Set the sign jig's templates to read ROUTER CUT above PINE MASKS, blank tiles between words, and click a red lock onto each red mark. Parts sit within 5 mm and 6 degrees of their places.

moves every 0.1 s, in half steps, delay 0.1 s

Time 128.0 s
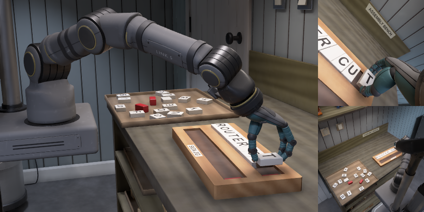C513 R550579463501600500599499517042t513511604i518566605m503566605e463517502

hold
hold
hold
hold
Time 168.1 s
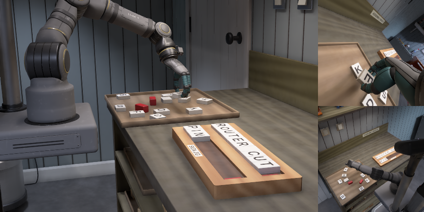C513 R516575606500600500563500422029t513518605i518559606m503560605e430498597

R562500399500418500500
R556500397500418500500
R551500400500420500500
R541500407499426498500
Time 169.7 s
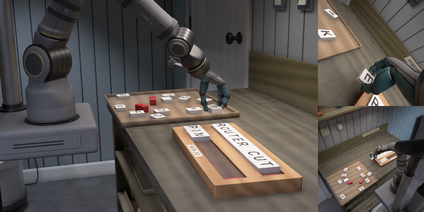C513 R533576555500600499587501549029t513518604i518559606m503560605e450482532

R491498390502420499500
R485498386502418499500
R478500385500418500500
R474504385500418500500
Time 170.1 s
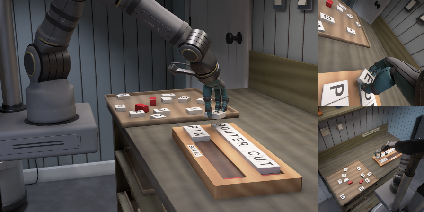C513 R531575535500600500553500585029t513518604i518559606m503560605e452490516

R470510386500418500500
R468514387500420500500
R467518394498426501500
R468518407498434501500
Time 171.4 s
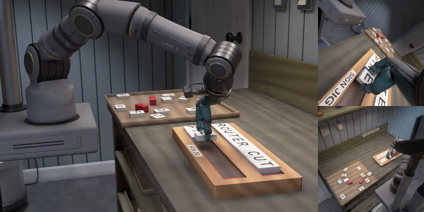C513 R522580506500600500483500599029t514518604i518559606m504559605e460508504

hold
hold
R502508504500496500500
R500514504500494500500
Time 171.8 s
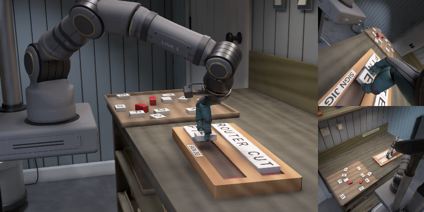C513 R522580506500600500483500598029t514518605i518559606m504559605e460508504

R499518503
R500516500
R500514500
R500514500t500511498i500492498m500497499
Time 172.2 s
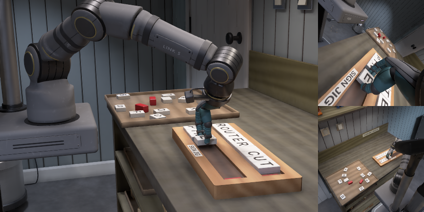C513 R522583506500600500480500598029t514518605i518559606m504559605e461510504

R500510500t500504500i500497500m500499500
R500506500t500499500i500501500m500501500
Rt500499500i500501500m500501500
Rt500499500i500502500m500502500
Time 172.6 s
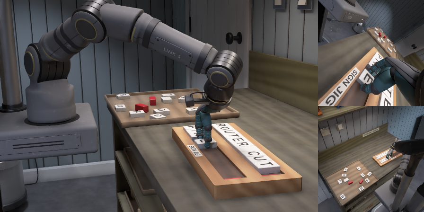C513 R522585506500600500480500598032t514515605i518560606m504560605e461510504

Rt500498500i500502500m500503500
Rt500496500i500504500m500504500
hold
Rt500499500
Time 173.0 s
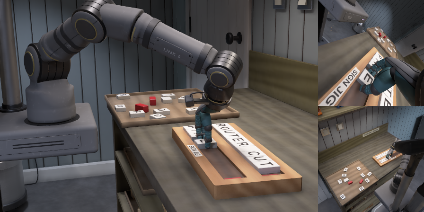C513 R522585506500600500480500598039t514512605i518564606m504564605e461510504

R501500502
Rm500502500
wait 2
R501492502
R501482502
R500472509
R498466519i500501500
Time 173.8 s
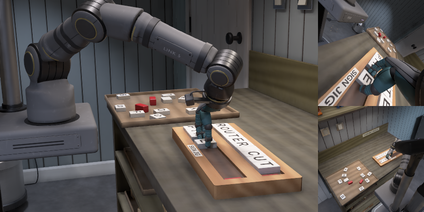C513 R522583506500600500480500598040t514513605i518565606m504565605e460509504

R492466550t499500499
R487468583t499498499i500503499m500502500
R482476620t499493500i500508500m500507500
R479484646i500507500
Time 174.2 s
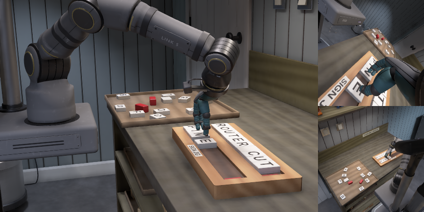C513 R521577516501600500481500598042t513512604i518567605m504567605e457501508

R475492661
R472496665
R472498665
R474498664
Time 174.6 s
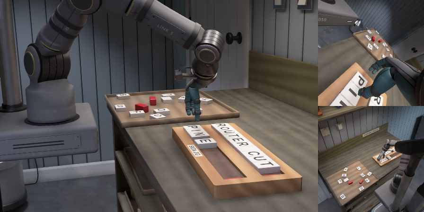C513 R517576544500600499481501598053t513506605i518572606m504572605e455492517

R475500666
R475500666
R475500666
R475498666
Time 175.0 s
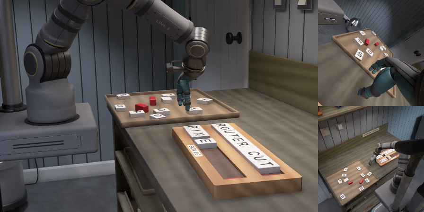C513 R512576574500600499480501598054t513506605i518573606m504572605e458489527

R475498666
R474500664
R474500664
R475502666
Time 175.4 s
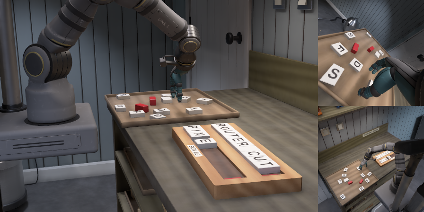C513 R508576603500600499480501598054t513506605i518573606m504572605e463490538

R475508666
R476516663
R478522653
R481524636
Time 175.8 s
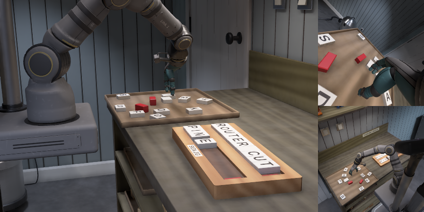C513 R503578633500600500480500598054t513506605i518573606m504572605e469496555

R487522601
R492516565
R497508532
hold
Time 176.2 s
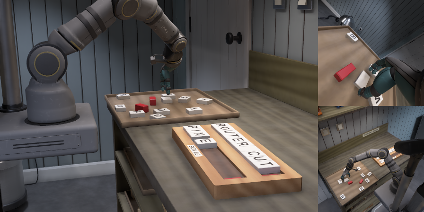C513 R500581650500600500480500598054t513506605i518573606m504572605e471501565

hold
R501500497500500500500
hold
R501502497
R501510497
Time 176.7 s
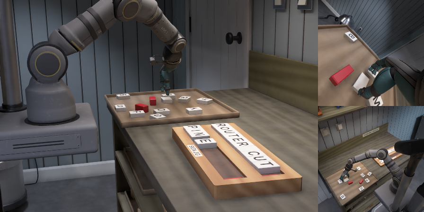C513 R500582651500600500480500598054t513506605i518573606m504572605e471501565

R503520497
R503528497
R501530497
R501524497
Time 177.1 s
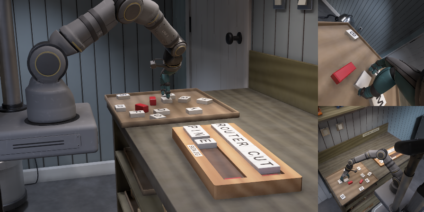C513 R500586651500600500480500598054t513506605i518573606m504572605e472504566

R499518498t500503500i500498500m500497500
R501510497t500505500i500496500m500495500
Ri500496500
Rt500504500i500496500m500495500
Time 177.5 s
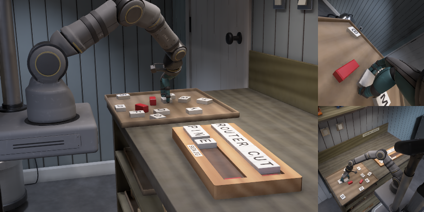C513 R500588650500600500480500598046t513510605i518569606m504569605e473505566

Rt500504500i500496500m500495500
Rt500499500i500495500m499500500
Ri500499500m499500500
Rt500506500i500497500m500498500
Rt500513498i500495499m500496499
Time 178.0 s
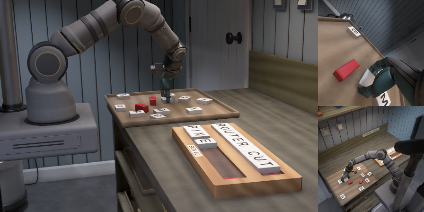C513 R500588650500600500480500598044t513510605i518566606m503567605e473505566

Rt501516498i500492499m500495499
R499500498t501514498
R498498496t501514498i499490499m500494499
hold
hold
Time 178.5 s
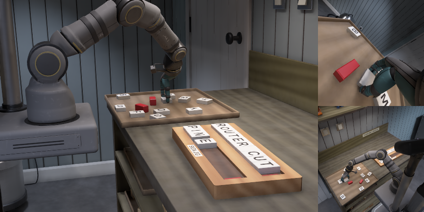C513 R500589650500600500480500598042t513512604i518566606m503566605e473505566

hold
R501488497
R501476497
R500460496
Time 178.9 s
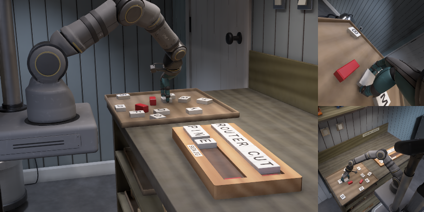C513 R500587650500600500480500598042t513511604i517566606m503566605e472504565

R502452490500502500500
R509448472500508500500
R520452447500516500500
R534464410500528500500
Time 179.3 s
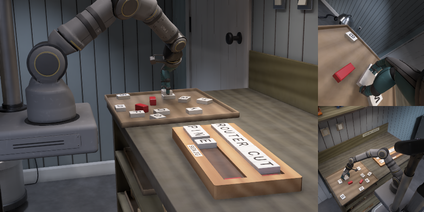C513 R502578646500600500485500599042t513511604i517566606m503566605e469498561

R545476376500538500500
R552488353500544500500
R554494343501548502500
R553498337501548502500
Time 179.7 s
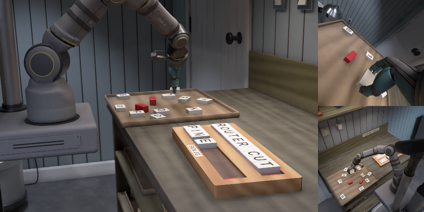C513 R510575622501600500510500600042t513511604i517566606m503566605e463489547

R550500336498550501500
R546500336498550501500
R541500336498550501500
R537500336500550500500
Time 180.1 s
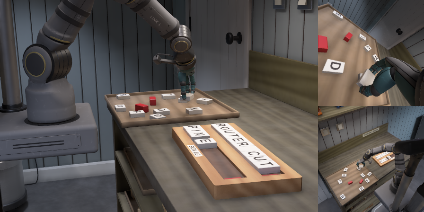C513 R518575593500600500540500592042t513511604i517566606m503566605e455485535

R533500336500550500500
R528500335498548501500
R523500333498548501500
R516498334498550501500
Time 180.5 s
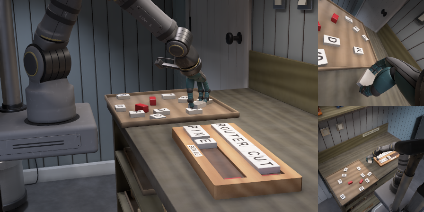C513 R524575564500600500565500576042t513511604i517566606m503566605e447482528

R511500332500550500500
R508500331500550500500
R506502330500550500500
R502506332498550501500
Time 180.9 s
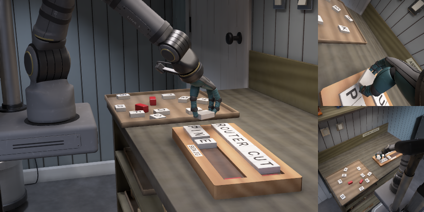C513 R525576534500600501585499552042t513511604i517566606m503566605e442482523

R499510333498548501500
R496514343498546501500
R495516359498542501500
R496516394498532501500
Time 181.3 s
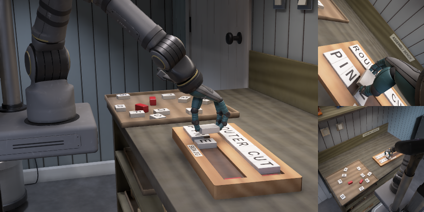C513 R525578506500600501596500526042t513511604i517566606m503566605e441484517

R497512431499520498500
R499506465499510498500t500514498i500491498
hold
hold
